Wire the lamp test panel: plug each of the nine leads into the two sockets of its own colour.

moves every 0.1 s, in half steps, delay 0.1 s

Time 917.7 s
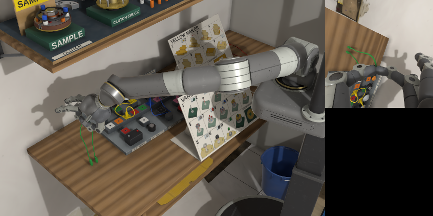C539 R417749539443576531430436530000t500483658i530595676m500502660r470595676e548667494

R442542498508482506500e466546532
R458552516506476502500r500499500e464520544
R484556536502472498500e466476558
R512554546500470492500
R536550544498472488500
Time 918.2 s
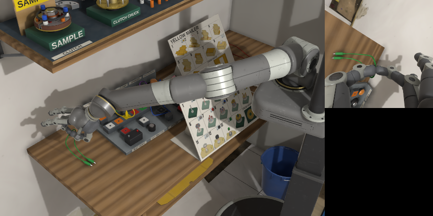C539 R404763539436573524427432512000t500483658i530594676m500502660r470594677e539675504

R550544532494478486500
R560542520492484482500
R564540514492486480500
R566540512492488478500
R566538512494490476500
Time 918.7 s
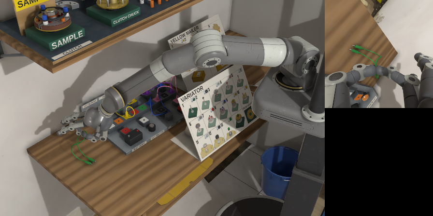C539 R418776547444582508418443499000t500483658i530594676m500502660r470594676e533658524

R566540510496494474500
R564542508500496474500
R564542508502496474500
R564542508502498474500t500506497m500491494e500524476
R562542506502498476500m500492495
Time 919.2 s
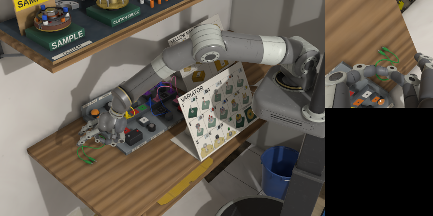C539 R436787549463593504407463494000t500483658i530594676m500502660r470594676e533657526

R562544502500496478500m500491494
R562546502496494484500t500504498m500494496
R560546502492494490500t500503498i500501500m500495497r500501500
R552538500490496494500t500504498r500502499
R540532498490496496500m500494496r500501500
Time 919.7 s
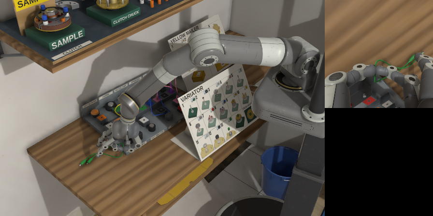C539 R454800550479598501403479490000t500483658i530595676m500502660r470594676e531659527

R522518498i500499500m500495497
Rt500503498
Ri500501499
Rr500501499
R500500502i500503499r500502499
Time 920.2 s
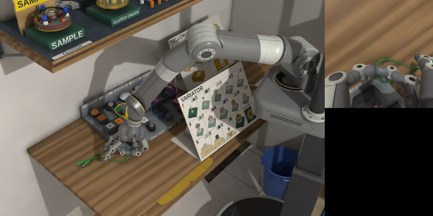C539 R459804550481598496402481490000t500482658i530595676m500502660r470595676e530658532

Rm500496497
R500500500500500496500t500500499i500508496m500502499r500508496
R500500500500500492500t500494500i500517490m500514500r500517490
R498500498502500490500t500490500m500522500r500516490
R498500500502500490500i500516489m500521501r500516489
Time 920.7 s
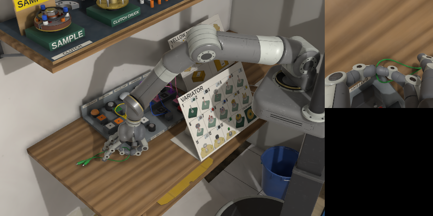C539 R460804550484599496402484490000t500482657i530603672m500505659r470603672e530660530

R498500500502500490500i500513490r500514489
R500500500502500490500i500511492
R500500500502500490500r500507494
R500498498502500490500i500503497
R498500500502500490500r500502499
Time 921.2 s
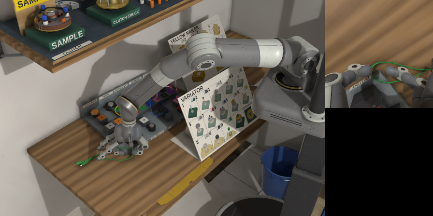C539 R459804550495600498401494489029t500473657i530624657m500526660r470623658e530666526

R498498500502500492500
R500494502502500494500
R500486502
R500474500
R500462500e508474494
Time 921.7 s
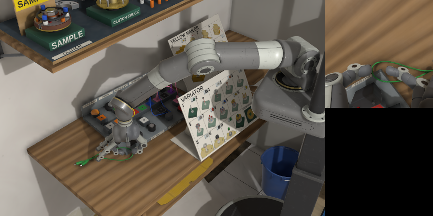C539 R459802550500600500401500489030t500472658i530624657m500526660r470625657e530667526

R502450500e510468492
R500446500e514464492
R500466500
R502490500
hold
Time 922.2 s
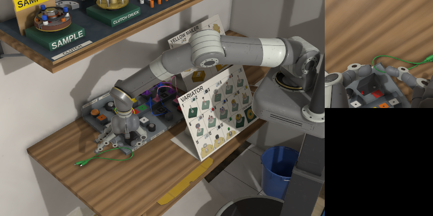C539 R459791550500600500401500489030t500472658i530624657m500526660r470625657e532660524

hold
hold
R500498500
hold
Re502502500
Re504506498
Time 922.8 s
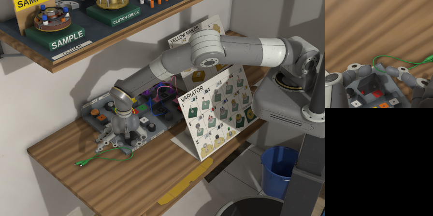C539 R459791550500600500401500489030t500472658i530624657m500526660r470625657e532660524

Re506506498
Re506506498
R500498502e508510498
Re508510498
Re508510498
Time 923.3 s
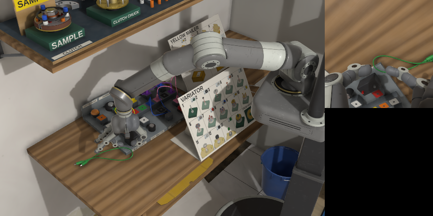C539 R459791550500600500401500489030t500472658i530624657m500526660r470625657e534662524

Re510512498
Re512514500
R500498500e512516500
Re512516498
Re512516498
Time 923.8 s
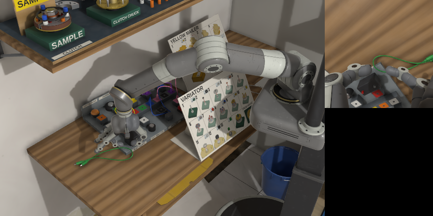C539 R459791550500600500401500489030t500472658i530624657m500526660r470625657e537665523

Re510516500
Re510518500
Re512518500
R500500500e512520500
Re512520500
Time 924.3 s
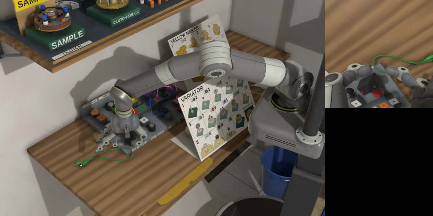C539 R459791550500600500401500489030t500472658i530624657m500526660r470625657e540671523

Re512520502
Re512522502
Re512522500
Re512522500
R500500500e512522502
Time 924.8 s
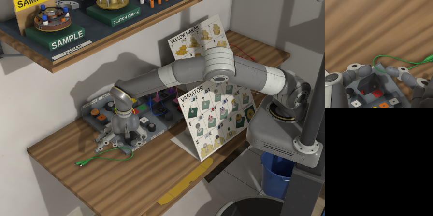C539 R459791550500600500401500489030t500472658i530624657m500526660r470625657e544677524

Re512522502
Re508520502
Re506516502
R500502502e506514502
Re504512502
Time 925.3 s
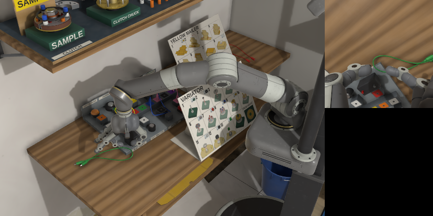C539 R459791550500600500401500489030t500472658i530624657m500526660r470625657e546682524

hold
R500500500e502506500
Re502506500
hold
hold
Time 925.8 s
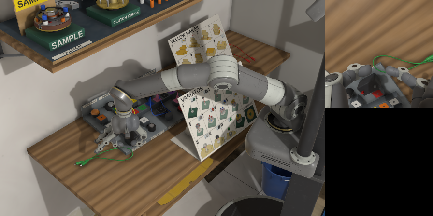C539 R459791550500600500401500489030t500472658i530624657m500526660r470625657e547683524

hold
R480506500494508510500t500503500m500496500
R456510500488520522500t500502500i500500501m500497499
R442512500482532532500t500504498i500498502m500494497r500497503
R436514498476538540500t500500499i500500501m500498499r500499500
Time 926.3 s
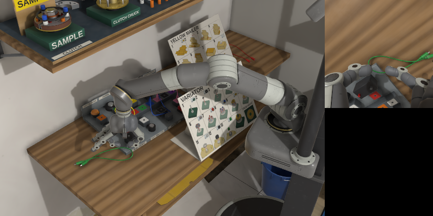C539 R453792550489599494401489500025t500474658i530625656m500523660r470625657e546683527

R436514498472540542500t500502499i500497502m500495498r500498501
R438516498470538538500t500501501i500503497m500501501r500502498e494492534
R444516498466534534500t500501500i500503498m500498500r500501500e488498546
R448514498462530530500t500501501i500505495m500502502r500502499e482500562
R450512502458530526500e478508566
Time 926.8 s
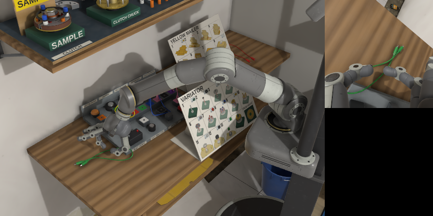C539 R435796548453586478415464540021t500476657i530622660m500520659r470625657e544682537

R448512502456532522500e476518558
R450512498458536520500e478524542
R454510496462540516500e482524520
R462508494468542514500
R466512494476542512500
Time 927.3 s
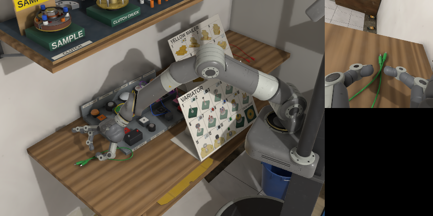C539 R422798547433567468438472573022t500476658i530625657m500521660r470625657e539686546

R466520494482534510500
R464526496486522508500
R476518498492510506500
hold
hold
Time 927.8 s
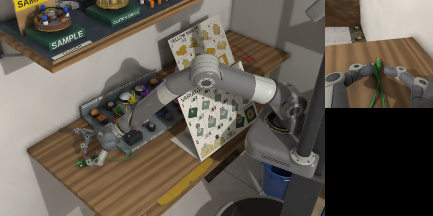C539 R413803546421557477461482590022t500476658i530625656m500521660r470625657e535694541

R502500500
R494504500500502500500
R466514494500512500500
R438524488500520500500
R446530486500516500500
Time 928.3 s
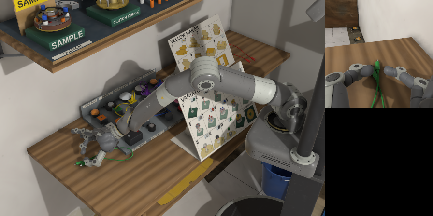C539 R410804546420556480465482592022t500476658i530625656m500521660r470625657e534697540

R472528490
R492520498
R496516498
hold
hold
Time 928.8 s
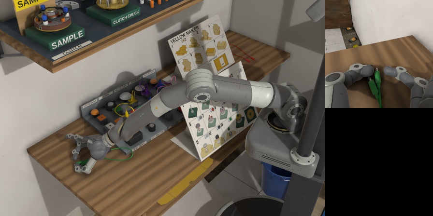C539 R402810544419556485471483594021t500477657i530625656m500521660r470625657e530706537

hold
Rt500504501m500495500
hold
R500510502t500504501m500495500
Rt500504500m500495500
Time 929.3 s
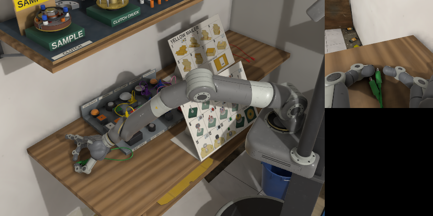C539 R402810543419556485471483594016t500479658i530625656m500518660r470625657e530706537

R498510506t500504500m500495500
Rt500504500m500495500
Rt500504500m500495500
Rt500504500m500495500
Rt500505500m500495500
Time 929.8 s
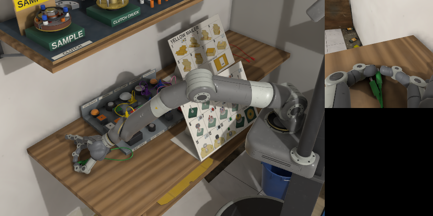C539 R402810543419556485471483594004t500483658i530625656m500511660r470625657e530706537

Rt500500499m500499499
Rt500502498i500498502m500496497r500499501
Rt500504497i500495504m500493495r500495504
Rt500506497i500493506m500491495r500491508
R502508502t500505497i500492506
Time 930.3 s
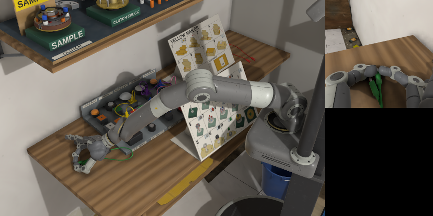C539 R402810543419556485471483594001t500484658i530623658m500509660r470623658e530706537

R498506502t500506497i500492506m500492496r500492506
R492502500i500492506r500492506
R482498498i500492505r500492506
R470498492i500492505r500492505
R466500490t500504498i500492505m500493497
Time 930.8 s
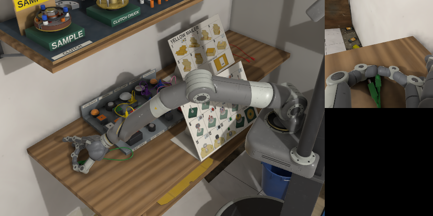C539 R399810543419556486471482594000t500487656i530610667m500505658r470612667e529708538

R468502488i500493504r500496502
R474504490t500505498i500493504r500493504
R482506494i500493504r500492505
R492506498i500494503
Ri500494503r500492505
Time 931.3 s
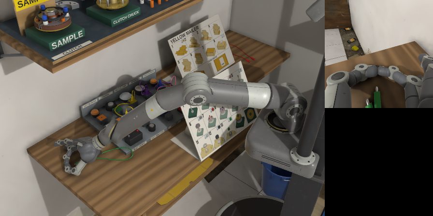C539 R392810541418556487471481594000t500487657i530600673m500505659r470609669e527713541

Rt500504498i500493503m500494497r500492505
Rt500501500m500499500r500492505
R500500500500500500500t500499500i500504499m500500499r500496502
Ri500510495m500500499r500499500
R500502498i500513494m500499499r500502498
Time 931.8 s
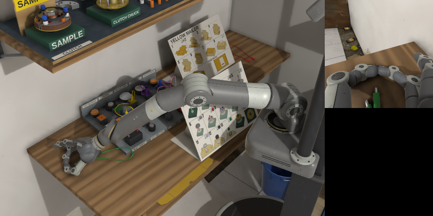C539 R392810541418556488472479594000t500486657i530596676m500507659r470606671e528713539

Rt500501500i500510494
Ri500507496r500502499
Rt500501500i500505497m500499500r500502499
Rt500496500i500509494m500506500r500506496
Rt500490501i500513491m500513501r500512491
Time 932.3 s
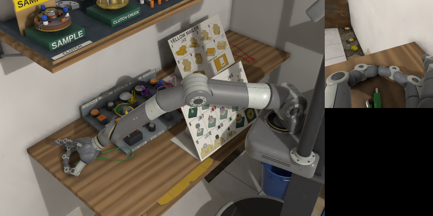C539 R392810540418556487472480594000t500486657i530608669m500507659r470609669e527713540

Rt500489501i500514489m500515501r500512491
Rt500489501i500510492r500511491
Rt500491501
Rm500502500
hold
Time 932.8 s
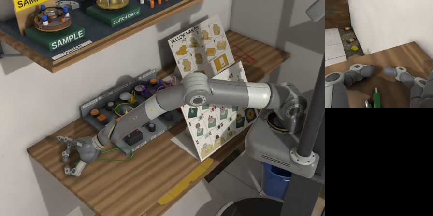C539 R392810541418556487472481594022t500476657i530624657m500522660r470623658e527712541

hold
hold
hold
R514502504498490506500t500499502
R528500508494482510500
R536500514494482510500
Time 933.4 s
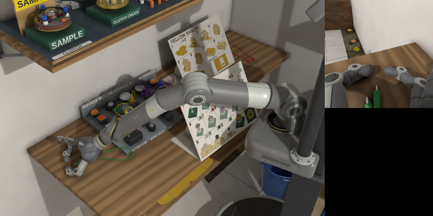C539 R394809541418554482468482593026t500473658i530625657m500522660r470624657e528712541

R536500514496484510500t500501500
R534502514498490506500
R532502514t500502500
R532502516t500502500
R532502516
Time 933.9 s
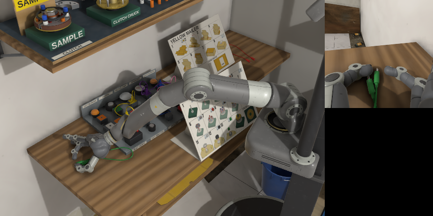C539 R403809544417549473460483590025t500474659i530625657m500522660r470624657e529708542

R532500516t500501499
R532500514t500501499
R526496512
R522488510
R528474508
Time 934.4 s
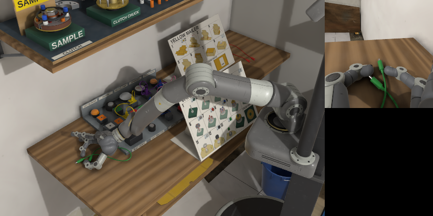C539 R411809548417549473460482590023t500476658i530625657m500522660r470624657e531703542

R536466508
R526474504
hold
hold
hold
